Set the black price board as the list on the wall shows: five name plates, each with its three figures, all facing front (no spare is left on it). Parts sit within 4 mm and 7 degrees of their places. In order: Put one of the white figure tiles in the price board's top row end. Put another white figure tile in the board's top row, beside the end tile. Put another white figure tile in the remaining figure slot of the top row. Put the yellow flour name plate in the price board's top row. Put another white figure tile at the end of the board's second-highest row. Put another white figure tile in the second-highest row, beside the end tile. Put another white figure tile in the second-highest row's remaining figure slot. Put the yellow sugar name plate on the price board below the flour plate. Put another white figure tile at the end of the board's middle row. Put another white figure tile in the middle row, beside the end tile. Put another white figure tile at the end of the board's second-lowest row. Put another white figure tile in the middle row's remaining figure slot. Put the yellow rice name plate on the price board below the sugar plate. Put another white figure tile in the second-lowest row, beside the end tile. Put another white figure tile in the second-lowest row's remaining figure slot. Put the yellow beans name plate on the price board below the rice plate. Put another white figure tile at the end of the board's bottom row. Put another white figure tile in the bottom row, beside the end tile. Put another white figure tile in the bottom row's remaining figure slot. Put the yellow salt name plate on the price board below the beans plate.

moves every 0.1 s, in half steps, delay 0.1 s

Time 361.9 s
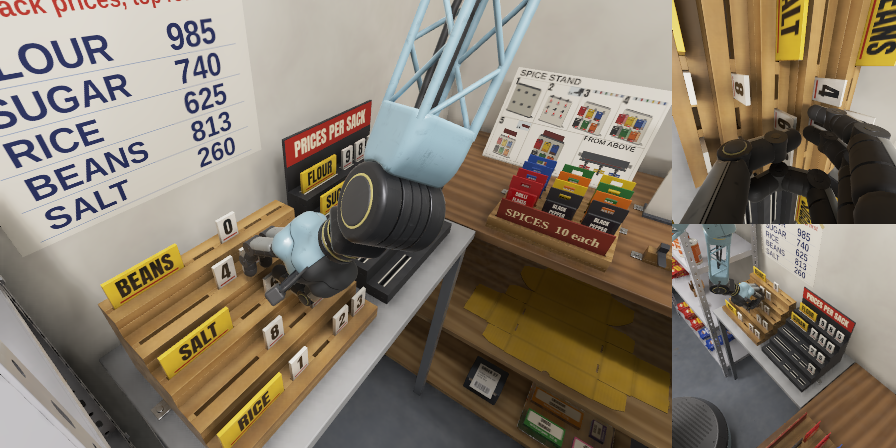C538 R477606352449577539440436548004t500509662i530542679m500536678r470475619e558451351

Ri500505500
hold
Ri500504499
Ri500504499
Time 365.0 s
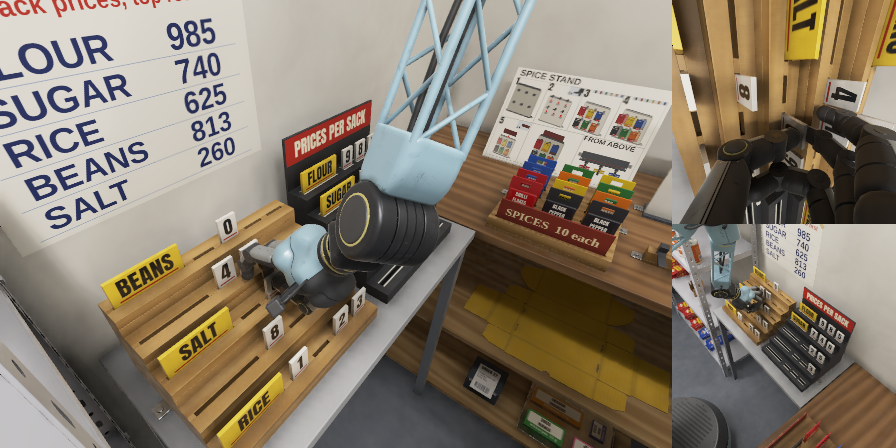C538 R477611352449577539440436548000t500508664i530551678m500529679r470475619e556455353

R504444495e522446474
R512430494e531432466
R531422509e549420462
R545424527e565422464
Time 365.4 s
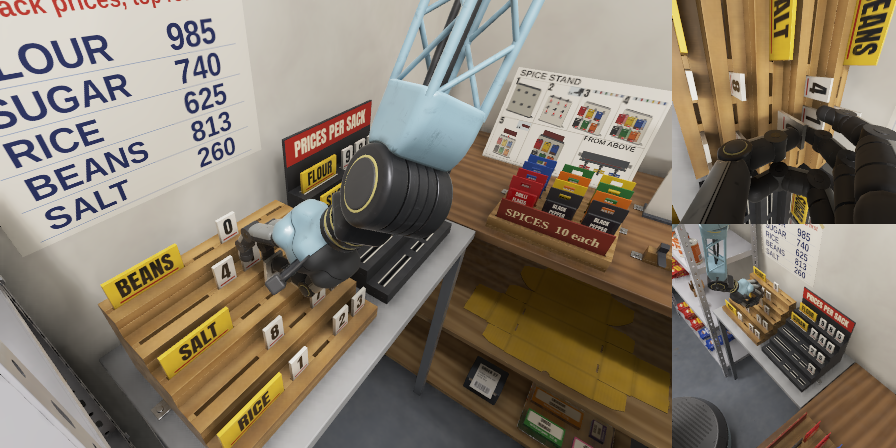C538 R480597352449577540440436548000t500508664i530551678m500529679r470475619e563441347

R560452554501500498500e572448485
R565484576502500497500e567478508
R566506588505500494500e557498521
R566512591508500493500
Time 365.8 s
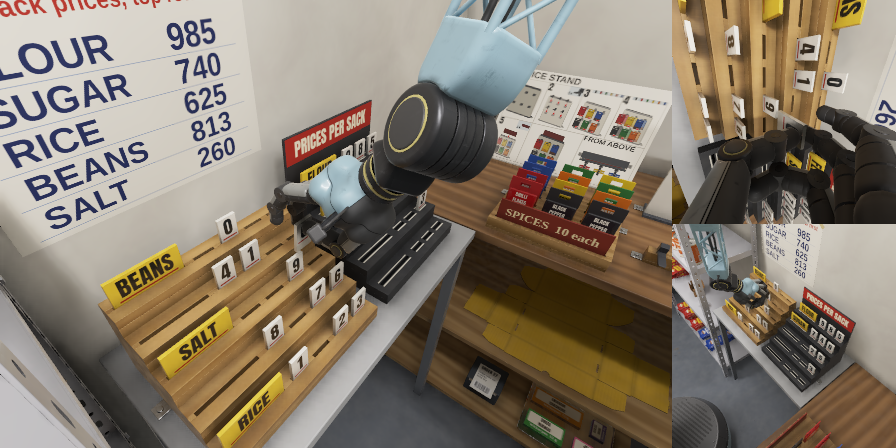C538 R495592369452577542438436546000t500508664i530551678m500529679r470475619e577434346

R568514588508502493500
R566514588509502492500
R566514588510502490500
R566514588509502492500e535510517
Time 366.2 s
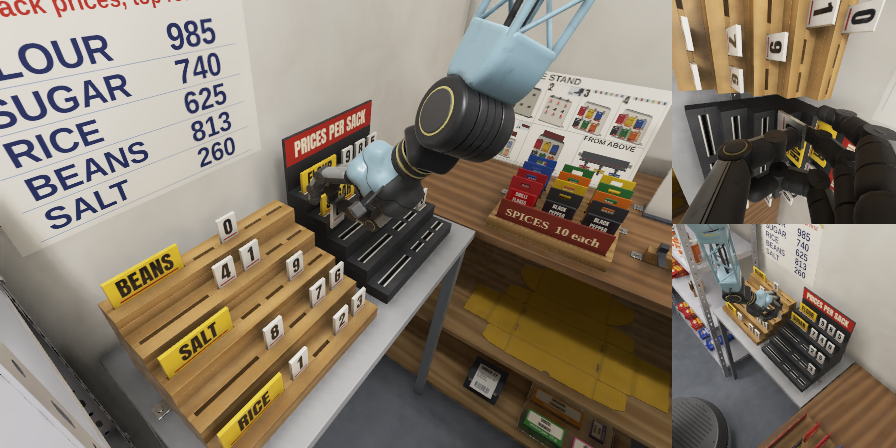C538 R509595388457577547434437542000t500508664i530551678m500529679r470475619e584436350

R566512588509502492500e543514520
R568512588508502493500e543514520
R566512588506500495500e546516523
R564516584e550522526
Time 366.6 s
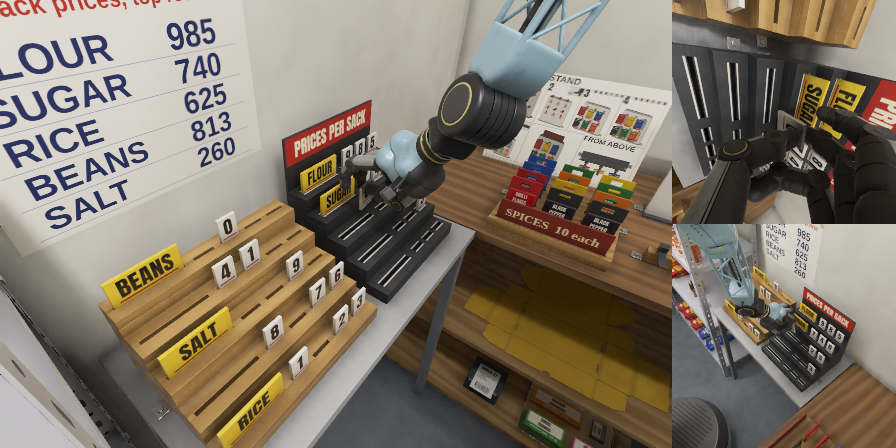C538 R521597405460576551432438540000t500508664i530551678m500529679r470475619e594439355

R555524573501500498500e546530528
R541530555e538534529
R521532529e520532526
R507528508e504526521
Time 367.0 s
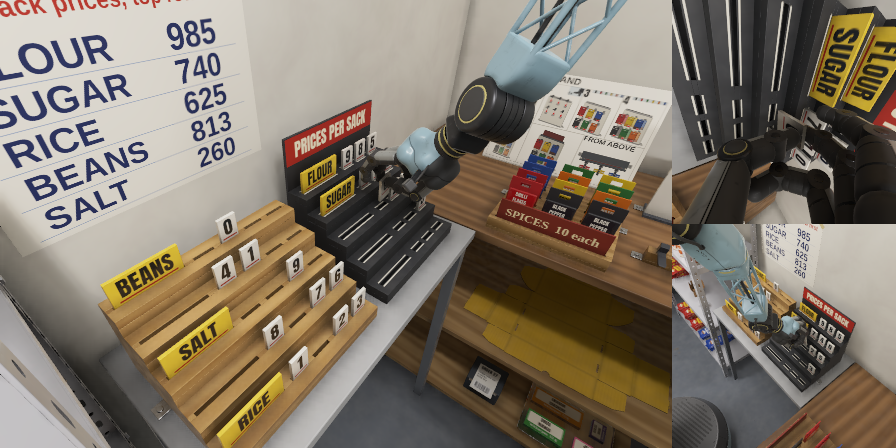C538 R531604417461577551432439539000t500508664i530551678m500529679r470475619e602445361

R500518500e499516512
Re498506503
hold
hold
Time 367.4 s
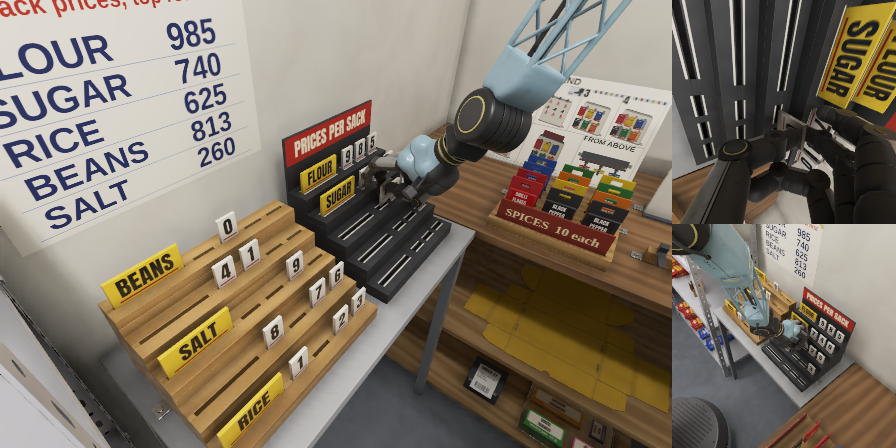C538 R531605417461576551432439539000t500508664i530551678m500529679r470475619e602447362

R498500499
R497502500500500497500
R493506502498502496500
R490508503498502496500
R492508501
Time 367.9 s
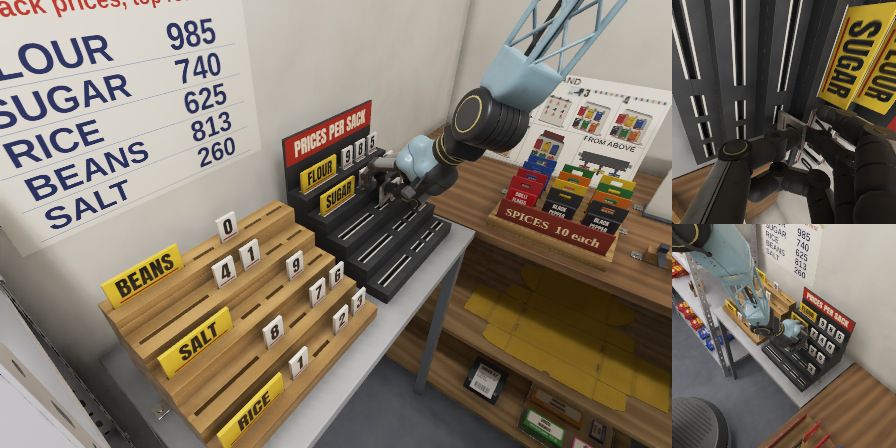C538 R530606417462578551431440540000t500508664i530551678m500529679r470475619e598447362

R496506499
R497506498
R498504496
R498504496
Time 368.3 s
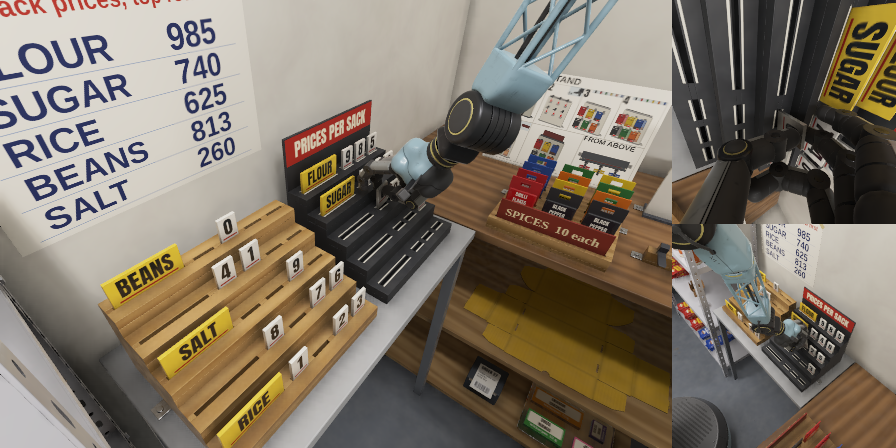C538 R528608417463578551431441541000t500508664i530551678m500529679r470475619e596448362

R500504500496500502500
R502506504488498509500
R505506509485498513500
R508506509485498513500
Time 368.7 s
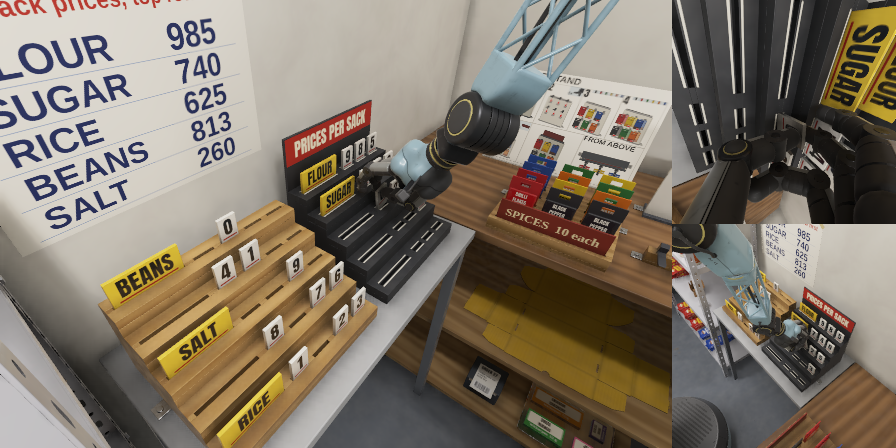C538 R528609417460579546432440543000t500508664i530551678m500529679r470475619e604451364

R504506508486498512500
R502508507488500509500
R504510505492500507500
R502508501
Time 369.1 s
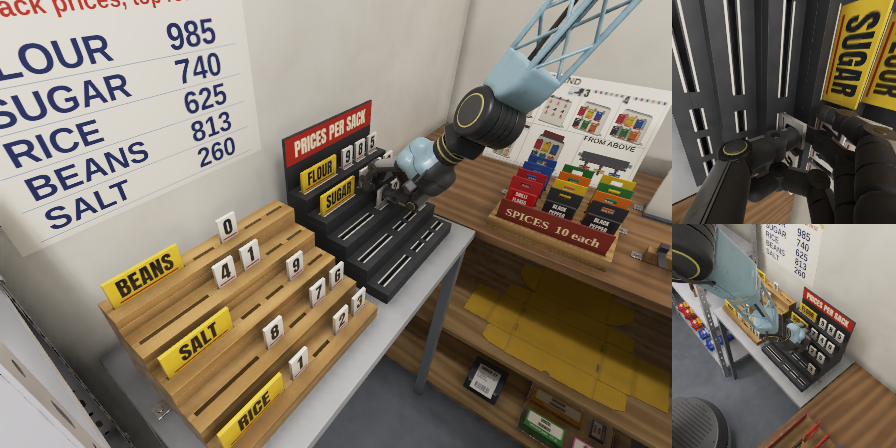C538 R529611419454580538437440549000t500508664i530551678m500529679r470475619e614456367

hold
hold
R500500500
Rt500501498m500504500
